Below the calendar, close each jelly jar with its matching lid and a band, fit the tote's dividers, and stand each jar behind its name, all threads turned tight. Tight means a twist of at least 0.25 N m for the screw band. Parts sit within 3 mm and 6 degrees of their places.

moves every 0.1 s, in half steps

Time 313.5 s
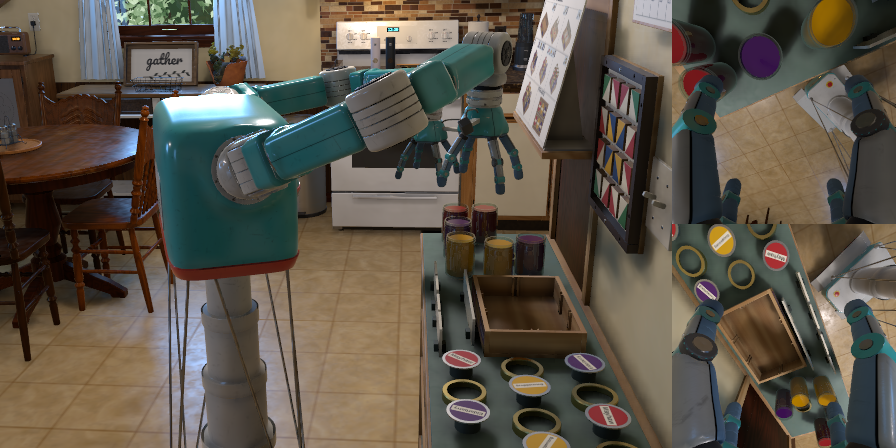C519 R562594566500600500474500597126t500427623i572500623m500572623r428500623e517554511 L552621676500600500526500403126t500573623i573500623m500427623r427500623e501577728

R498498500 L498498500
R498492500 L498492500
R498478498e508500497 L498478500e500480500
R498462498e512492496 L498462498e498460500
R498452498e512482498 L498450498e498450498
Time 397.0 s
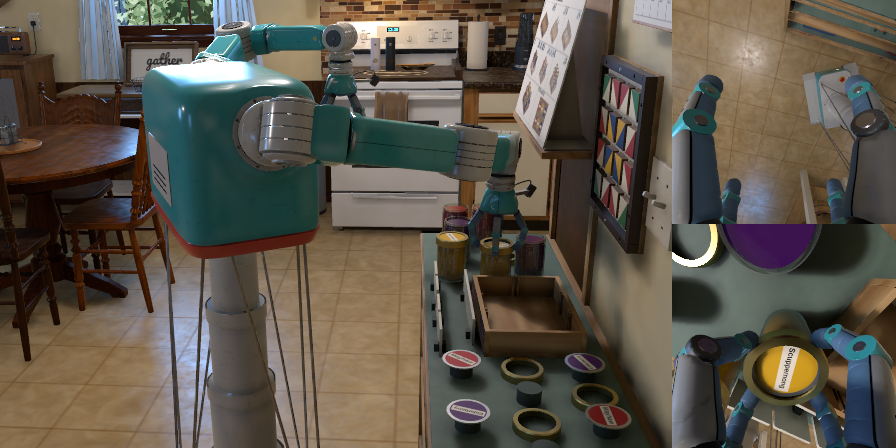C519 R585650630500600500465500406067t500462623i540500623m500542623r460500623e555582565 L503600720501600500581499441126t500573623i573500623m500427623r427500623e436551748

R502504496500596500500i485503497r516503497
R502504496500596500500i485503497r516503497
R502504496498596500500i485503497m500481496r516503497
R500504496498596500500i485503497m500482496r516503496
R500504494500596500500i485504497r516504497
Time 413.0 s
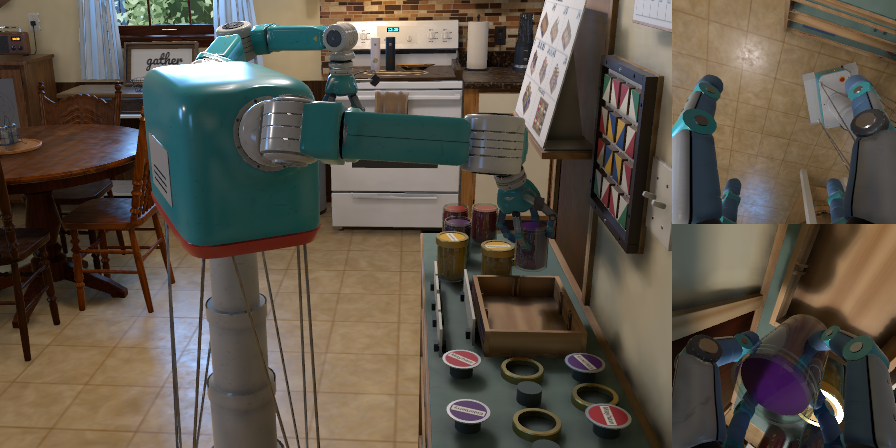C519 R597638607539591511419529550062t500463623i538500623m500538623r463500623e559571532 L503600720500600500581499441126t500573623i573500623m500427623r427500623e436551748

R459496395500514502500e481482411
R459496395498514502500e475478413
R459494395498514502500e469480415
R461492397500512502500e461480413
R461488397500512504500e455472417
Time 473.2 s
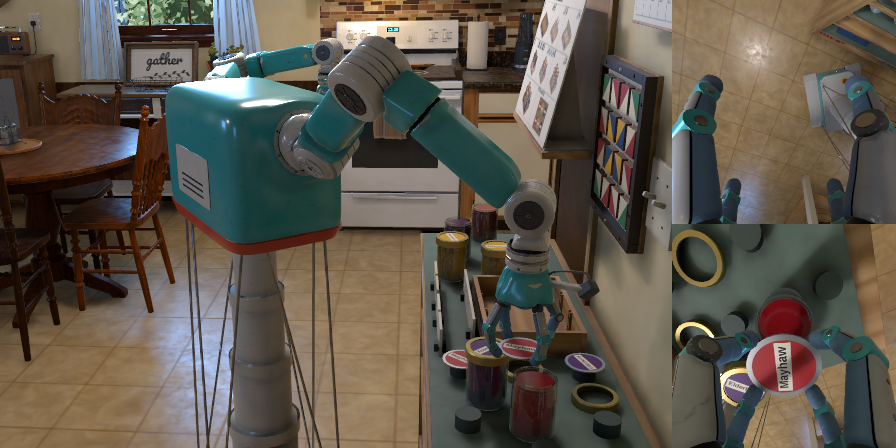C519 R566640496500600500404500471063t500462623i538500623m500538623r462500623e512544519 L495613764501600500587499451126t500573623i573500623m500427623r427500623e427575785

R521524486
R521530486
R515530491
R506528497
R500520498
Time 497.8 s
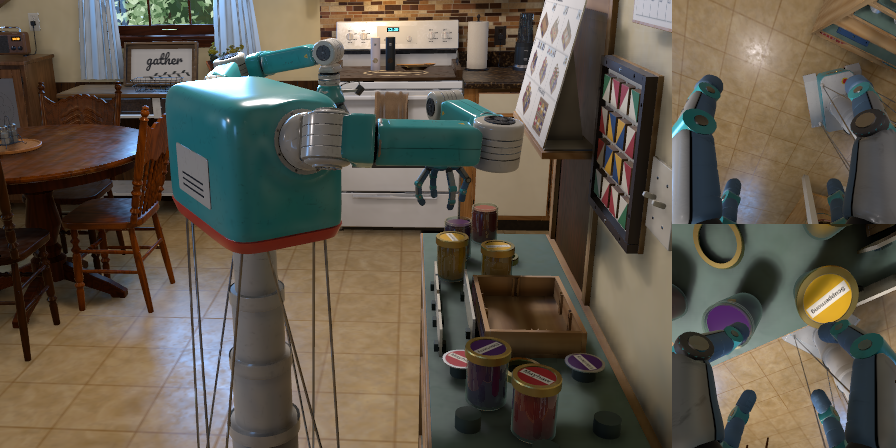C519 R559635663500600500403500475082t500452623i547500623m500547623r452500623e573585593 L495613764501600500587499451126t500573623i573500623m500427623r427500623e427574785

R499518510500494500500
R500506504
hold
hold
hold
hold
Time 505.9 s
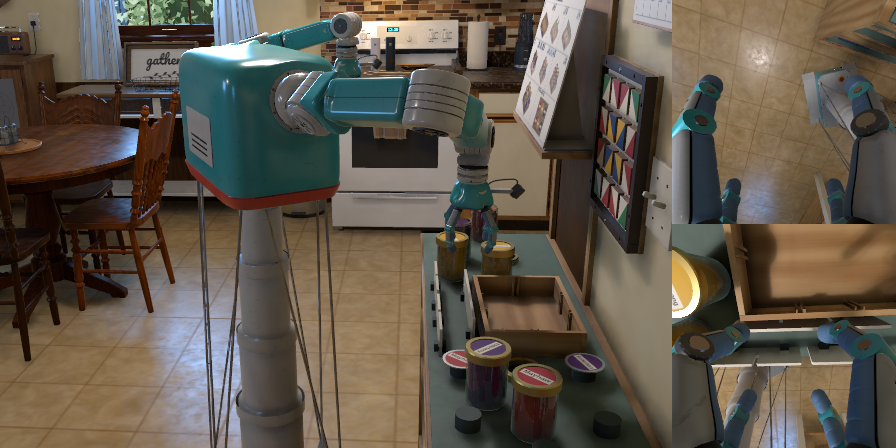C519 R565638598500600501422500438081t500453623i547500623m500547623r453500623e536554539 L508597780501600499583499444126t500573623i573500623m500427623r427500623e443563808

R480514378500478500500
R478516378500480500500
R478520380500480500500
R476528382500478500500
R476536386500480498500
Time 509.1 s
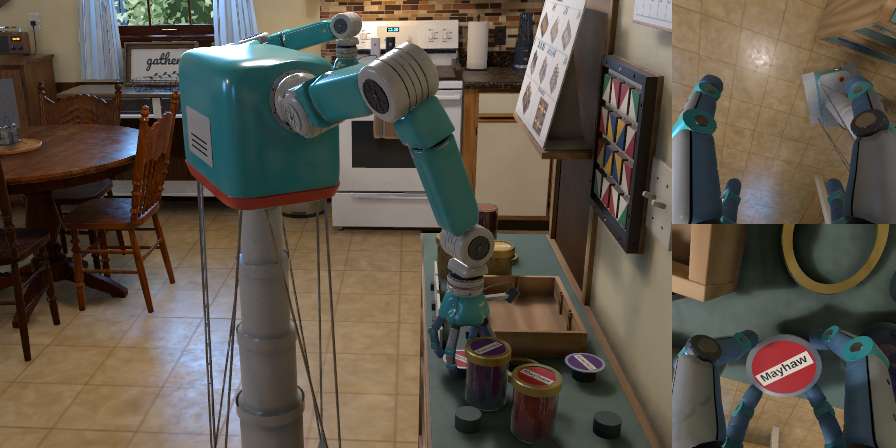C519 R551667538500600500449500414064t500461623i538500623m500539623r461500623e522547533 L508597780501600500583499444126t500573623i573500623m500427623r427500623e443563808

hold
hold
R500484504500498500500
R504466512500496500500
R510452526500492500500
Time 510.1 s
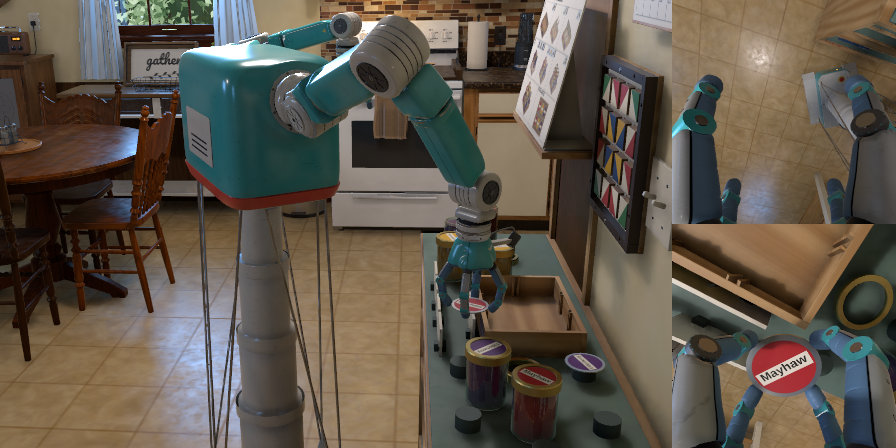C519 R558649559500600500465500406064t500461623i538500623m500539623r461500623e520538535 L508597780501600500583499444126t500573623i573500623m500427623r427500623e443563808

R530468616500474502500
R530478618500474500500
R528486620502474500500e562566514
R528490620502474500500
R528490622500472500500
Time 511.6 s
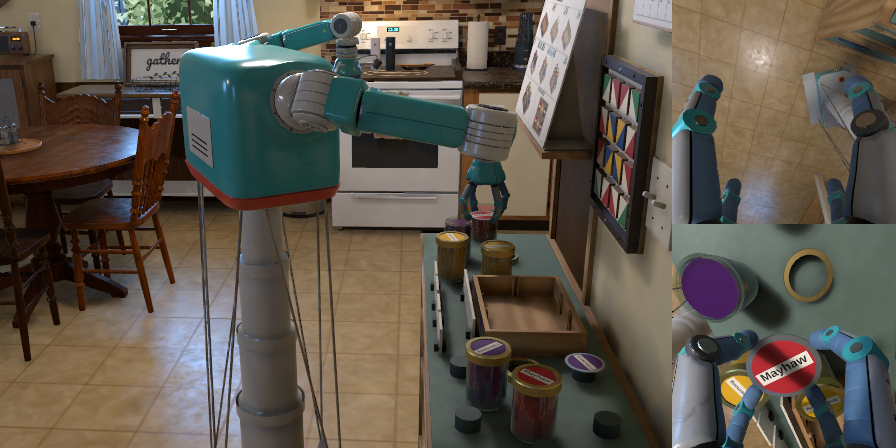C519 R583641659500600500539500408064t500461623i538500623m500539623r461500623e568578588 L508597780501600500583499444126t500573623i573500623m500427623r427500623e443563808

R526494620502474500500
R526494616502474498500
R524492608500476498500
R520492590500482498500
R516494572502486498500
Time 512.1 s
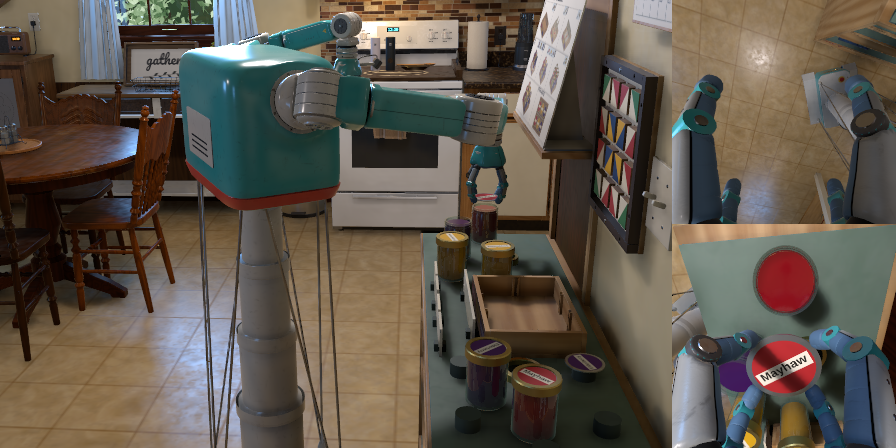C519 R590640689500600499558500419064t500461623i538500623m500539623r461500623e567578621 L508597780501600500583499444126t500573623i573500623m500427623r427500623e443563808

R512496550502488498500
R508496534502492500500
R504496518
hold
R498498498500500498500
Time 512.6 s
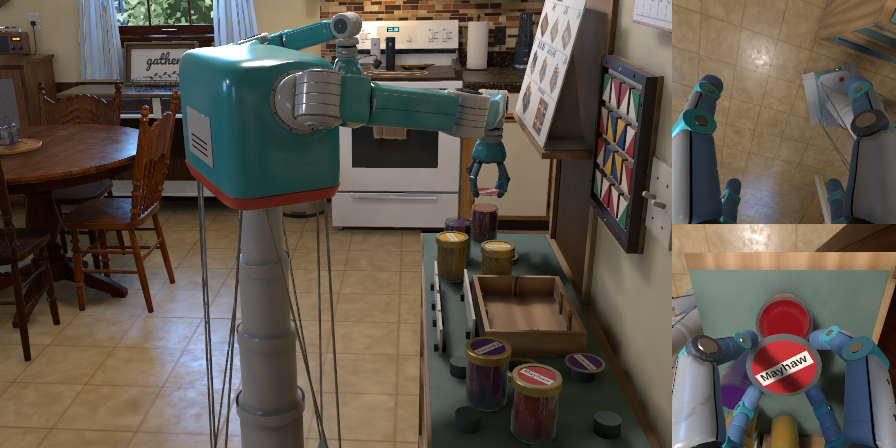C519 R592639697500600500563500422064t500461623i538500623m500539623r461500623e564578631 L508597780501600500583499444126t500573623i573500623m500427623r427500623e443563808

hold
R498498500
R500504510
R500514520
R500524522
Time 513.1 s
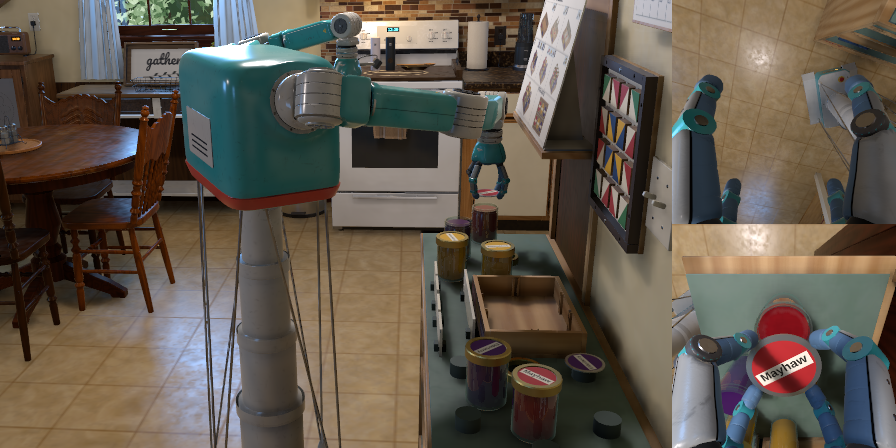C519 R592641699500600500563500422064t500461623i538500623m500539623r461500623e563578633 L508597780501600500583499444126t500573623i573500623m500427623r427500623e443563808

R500530522i498499500
R500532514
R500528506
R500520502i498499499r502499500
R498512500i498499499r502499500
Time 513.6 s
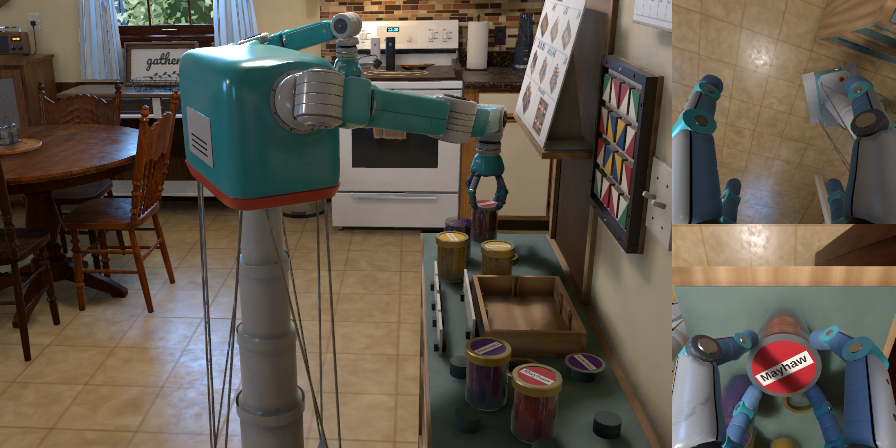C519 R593649703500600500563500423064t500461623i538500623m500539623r461500623e559582640 L508597780501600500583499444126t500573623i573500623m500427623r427500623e443563808

Rr502499500
R498500500i498499500r502499500
Ri498499500r502499500
Ri498499500r502499500
Rm500499500r501499500
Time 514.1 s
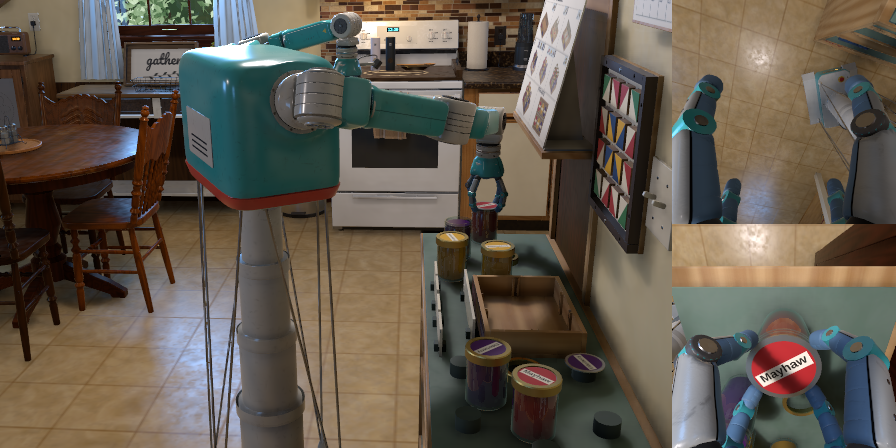C519 R593650703500600500563500423064t500461623i538500623m500539623r461500623e559583640 L508597780501600500583499444126t500573623i573500623m500427623r427500623e443563808

Ri499500500
Rt500499500i501500500m500501500r499500500
Rt500497500i502500500m500502500r498500500
Rt500496500i504500500m500504500r496500500
Rt500495500i505500500m500505500r495500500
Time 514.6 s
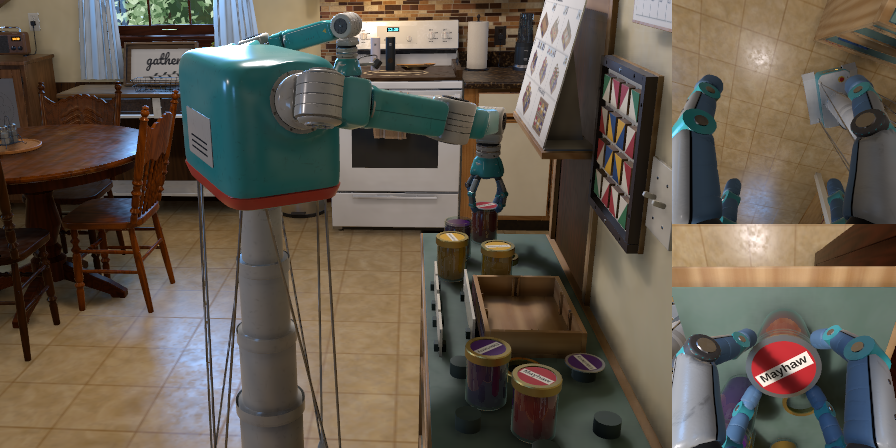C519 R593651703500600500563500423068t500459623i540500623m500540623r460500623e559583640 L508597780501600500583499444126t500573623i573500623m500427623r427500623e443563808

Ri505500500
hold
R498494498
R498480498m500501500
R500466494500502498500t500496500i504500500m500504500r496500500
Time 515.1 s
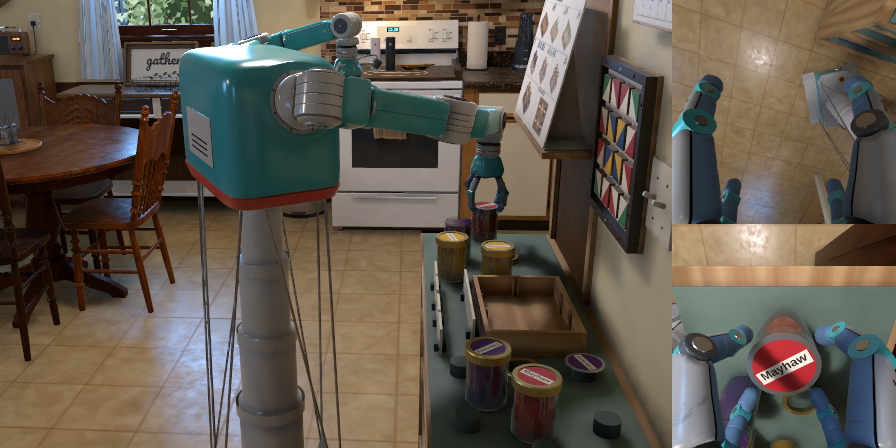C519 R593649703500600500563500423075t500456623i544500623m500544623r456500623e559582639 L508597780501600500583499444126t500573623i573500623m500427623r427500623e443563808

R500456478498504490500t500493500i507500500m500507500r494500500
R498454458498504482500t500494500i506500500r494500500
R498460440498504474500
R498474428496506470500
R498500424496506466500
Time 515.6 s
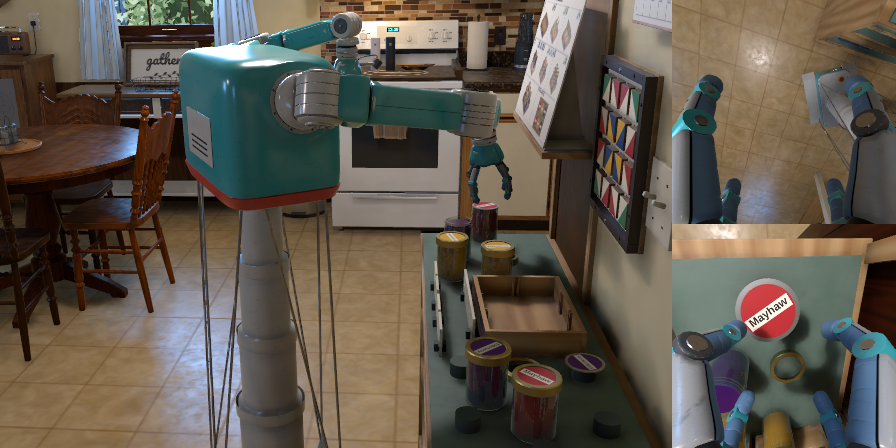C519 R593639691519598498559487420088t500450623i550500623m500550623r450500623e567576622 L508597780501600500583499444126t500573623i573500623m500427623r427500623e443563808

R498528424498504468500
R502558428500504484500
R508580434502504502500
R512578448504502520500
R514566464504502534500
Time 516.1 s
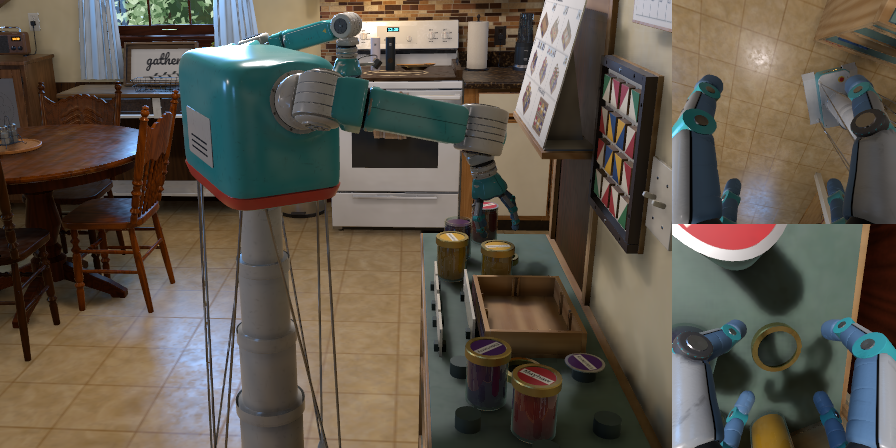C519 R595655672527596498555483418088t500449623i550500623m500551623r450500623e568582605 L508597780501600500583499444126t500573623i573500623m500427623r427500623e443563808

R512550478504502536500
R508536486504500532500
R506522492504500524500
R504514494502500516500
hold
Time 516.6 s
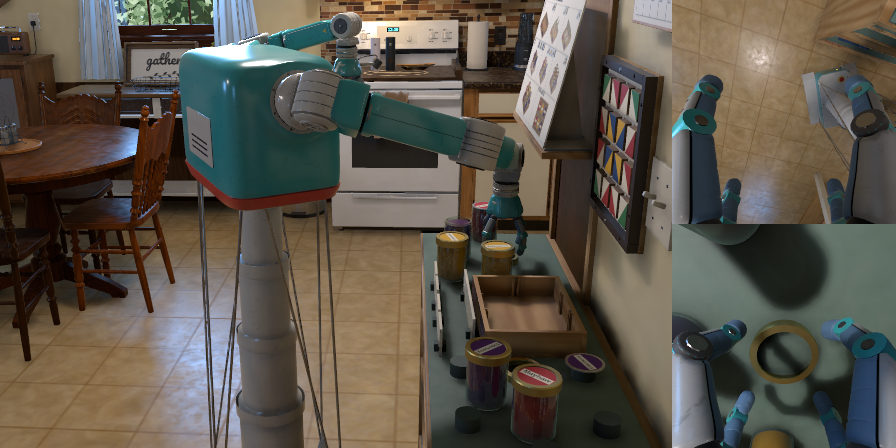C519 R597666669501600500556500417088t500449623i550500623m500551623r450500623e566588607 L508597780501600500583499444126t500573623i573500623m500427623r427500623e443563808

hold
hold
hold
hold
R500508498
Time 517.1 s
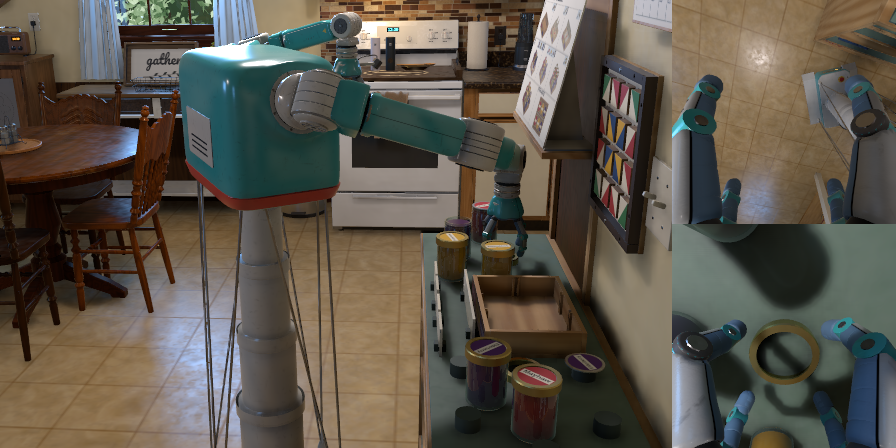C519 R597666668500600500556500417088t500449623i550500623m500551623r450500623e566589607 L508597780501600500583499444126t500573623i573500623m500427623r427500623e443563808

R500518496t500504500i496500500m500496500r504500500
R498522496t500505500i494500500m500494500r505500500
R498520498t500503500i497500500m500497500r503500500
R500516500t500503500i495500500m500495500r505500500
R500510500t500500501i501500500m500500501r501500500
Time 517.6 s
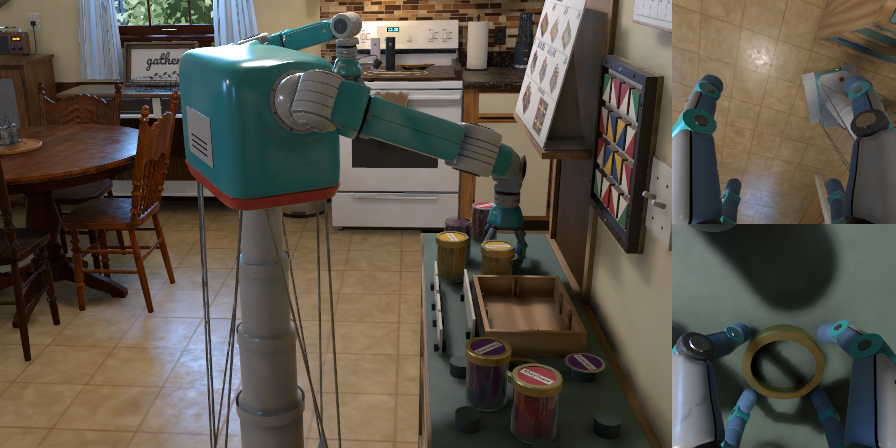C519 R598671668500600500556500417080t500453623i546500623m500547623r453500623e565592608 L508597780501600500583499444126t500573623i573500623m500427623r427500623e443563808

Rt500499500i501500500m500500501r499500500
Rt500499500m500501500r499500500
Rt500504500i495500500m500496500r504500500
Ri495500500
Rt500505500i495500500m500495500r505500500
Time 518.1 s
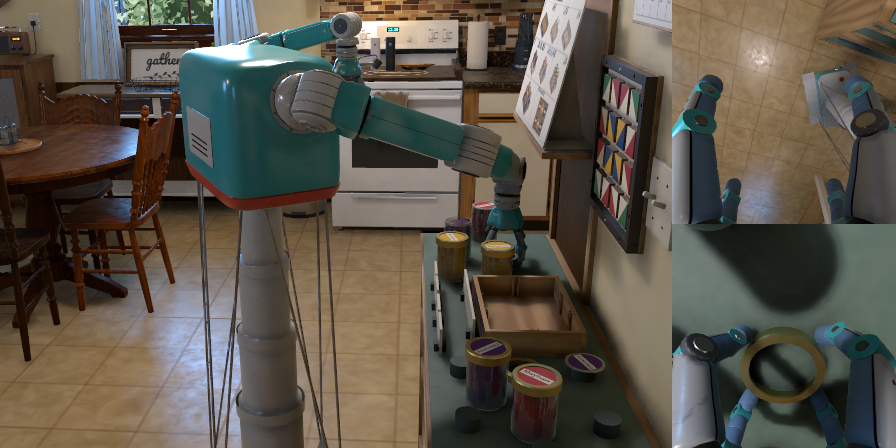C519 R598672668500600500556500417074t500457624i543500623m500544624r457500623e565592609 L508597780501600500583499444126t500573623i573500623m500427623r427500623e443563808

Rt500505500i495500500m500495500r505500500
Rt500505500i495500500m500495500r505500500
Rt500501500i499500500m500495500r501500500
Rt500504499i494500499m500494499r506500499
Rt500509498i487500498m500487497r513500497
Rt500514497i481500496m500482496r519500496
Rt500513497m500482496
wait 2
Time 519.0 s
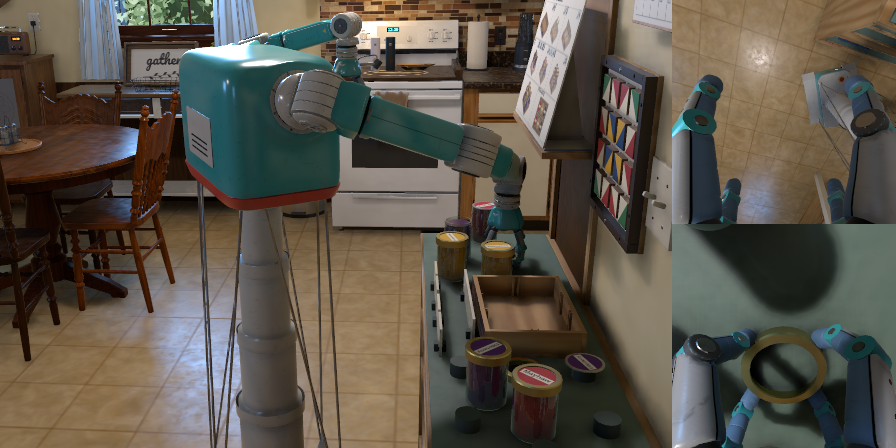C519 R598672668500600500556500417067t500460623i540500623m500540623r460500623e565592609 L508597780501600500583499444126t500573623i573500623m500427623r427500623e443563808

R498488500500500494500
R496476502498498488500
R494456510498498484500
R490436520498496482500
R486416536498496488500
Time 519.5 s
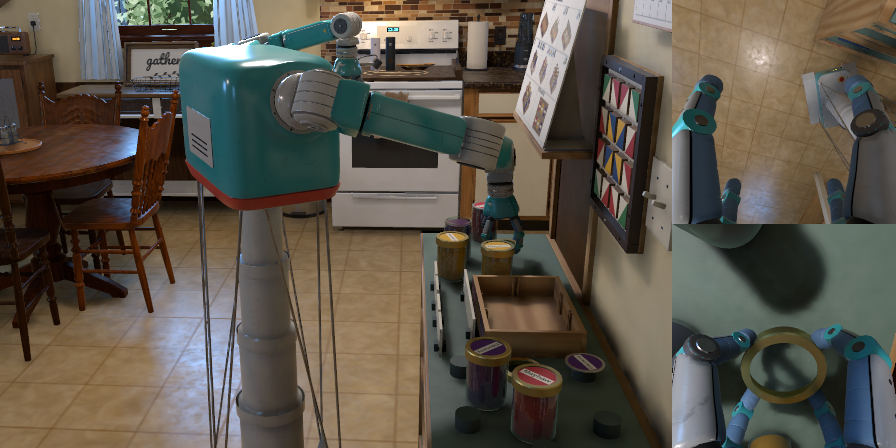C519 R597664670511599499557493418067t500460623i540500623m500540623r460500623e567587606 L508597780501600500583499444126t500573623i573500623m500427623r427500623e443563808

R482404552498494498500
R478404564500494506500
R478412568500494508500
R486434570500494512500
R492456568502494514500
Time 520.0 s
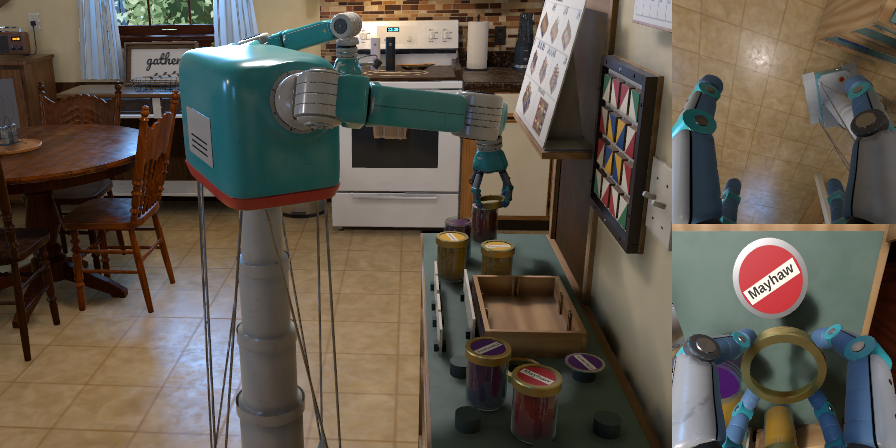C519 R592641687507600499562495422067t500460623i540500623m500540623r460500623e568576619 L508597780501600500583499444126t500573623i573500623m500427623r427500623e443563808

R496478552502496512500
R500490536502498508500
R502496518
hold
R498498500500500500500
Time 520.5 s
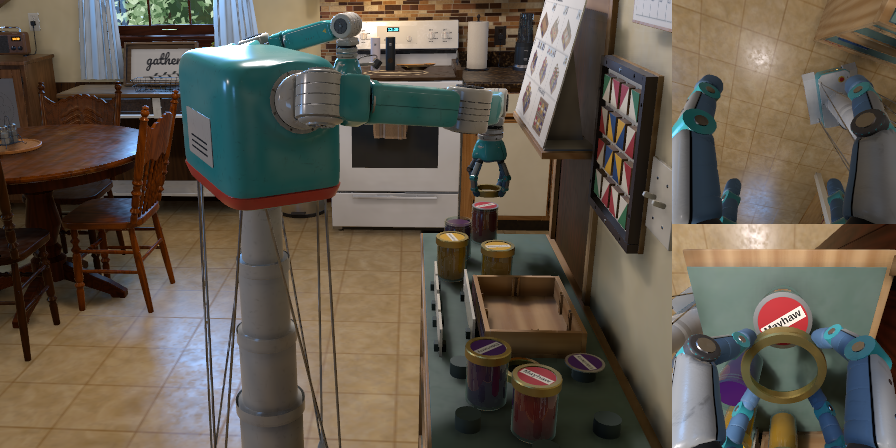C519 R592638696501600500563500423067t500460623i540500623m500540623r460500623e565575629 L508597780501600500583499444126t500573623i573500623m500427623r427500623e443563808

hold
hold
R500502508
R500510518
R500516524
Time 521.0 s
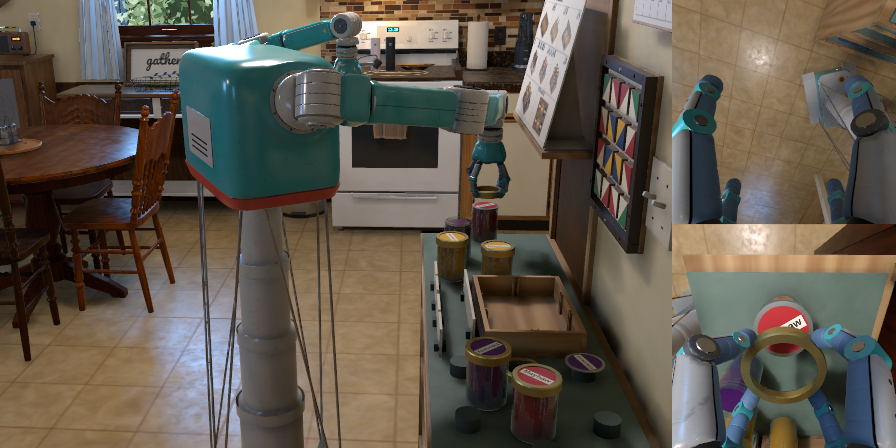C519 R592640699500600500563500423067t500460623i540500623m500540623r460500623e564576632 L508597780501600500583499444126t500573623i573500623m500427623r427500623e443563808

R500520524
R500524518
R500524512
R500520506
R498512502
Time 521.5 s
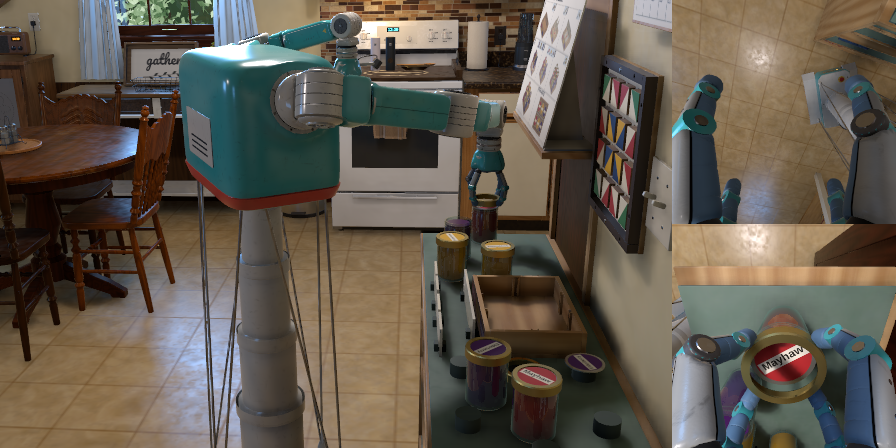C519 R593647703500600500563500423067t500460623i540500623m500540623r460500623e560579639 L508597780501600500583499444126t500573623i573500623m500427623r427500623e443563808

R498506500
hold
hold
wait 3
R498494498
hold
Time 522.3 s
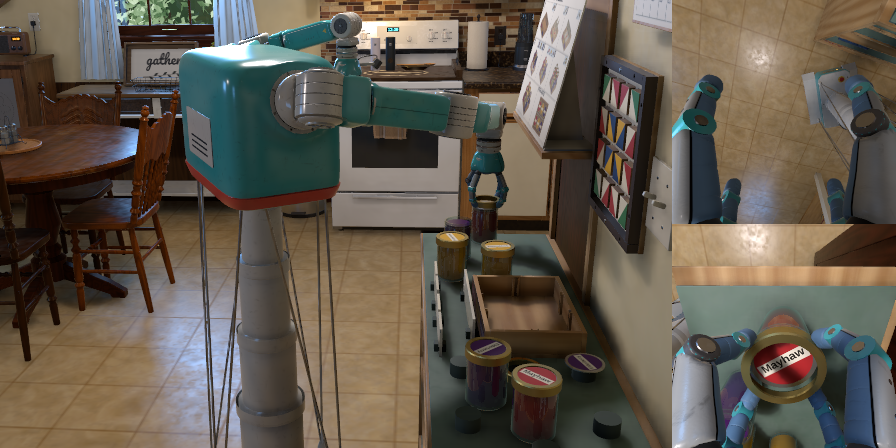C519 R593647703501600500563500423067t500460623i540500623m500540623r460500623e560580639 L508597780501600500583499444126t500573623i573500623m500427623r427500623e443563808

hold
hold
R498500500
R498504500
R496508498
R498512498
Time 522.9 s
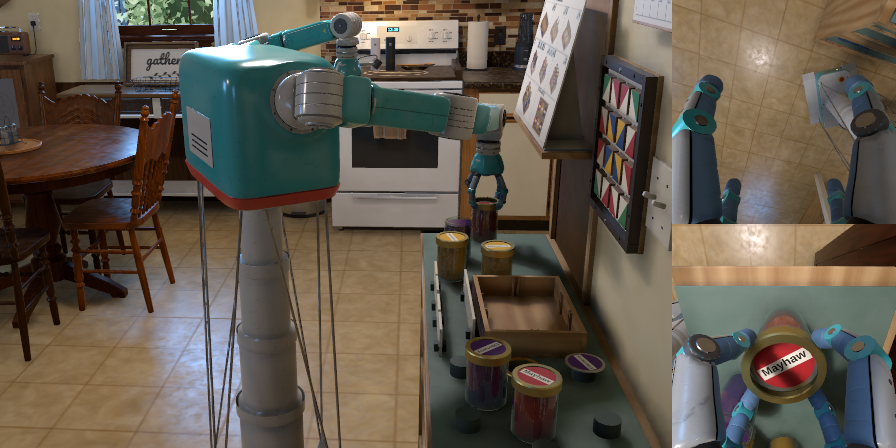C519 R593649703501600500563500423067t500460623i540500623m500540623r460500623e560581639 L508597780501600500583499444126t500573623i573500623m500427623r427500623e443563808

R498514498500522500500
R498510498500560502500
R500510498500584502500
R500508498498592502500
R498506496498594500500
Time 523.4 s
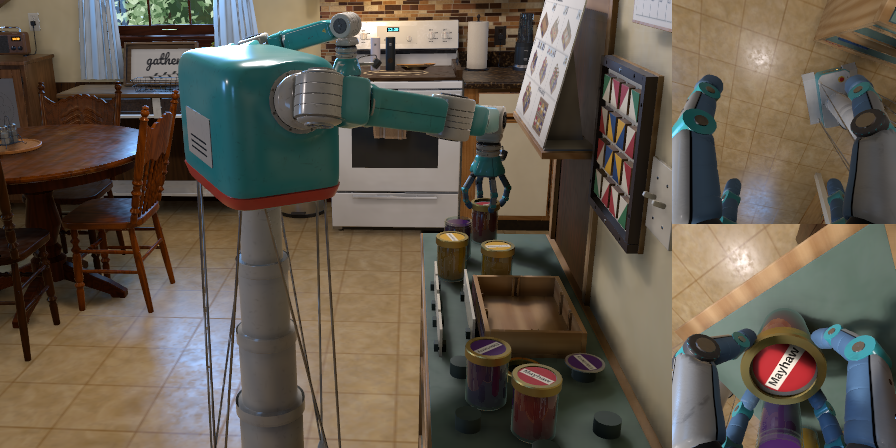C519 R593650703500600500506500400067t500460623i540500623m500540623r460500623e559581640 L507597780501600500583499444126t500573623i573500623m500427623r427500623e443563808

R498506498500596500500
R500506496500596502500
R500506496500596502500
R500504498498596502500
R500504496498594502500
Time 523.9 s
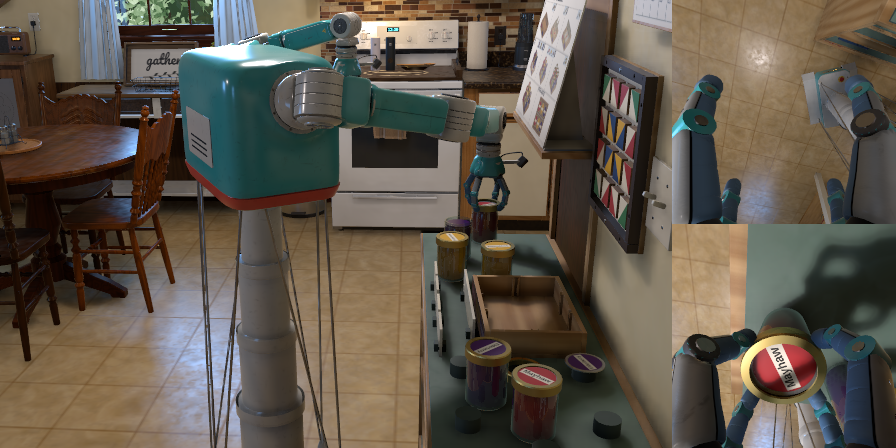C519 R593650703500600500426500432067t500460623i540500623m500540623r460500623e559582640 L507597780501600500583499444126t500573623i573500623m500427623r427500623e443563808

R498506496500594500500
R498506496500596500500
R500506496500596502500
R500504496498594502500
R498504496498596502500
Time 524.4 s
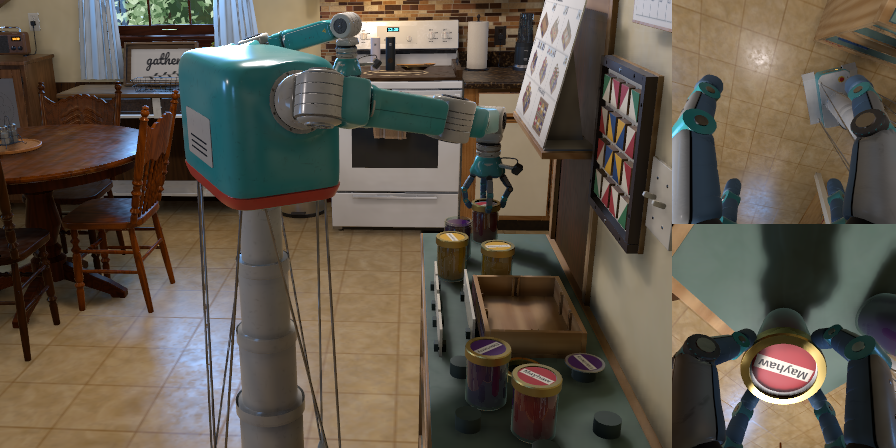C519 R593650703501600500401501513066t500460623i540500623m500540623r460500623e559582640 L508597780501600500583499444126t500573623i573500623m500427623r427500623e443563808

R498506496500596502500
R498506496500596502500
R498504496500594502500
R498504496500594502500
R498506496498594502500
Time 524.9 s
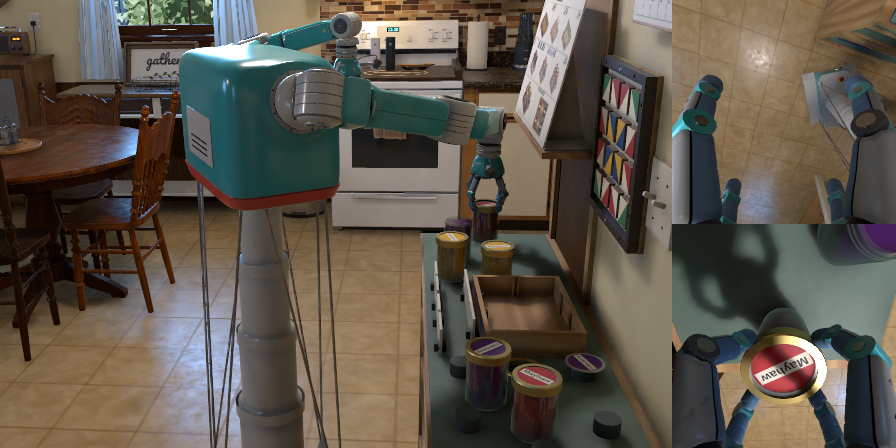C519 R593650703500600500447500585066t500460623i540500623m500540623r460500623e559583640 L508597780501600500583499444126t500573623i573500623m500427623r427500623e443563808

R496506496498594502500
R496504496500596500500
R496504496500574500500
R496504498500536502500
R496504498
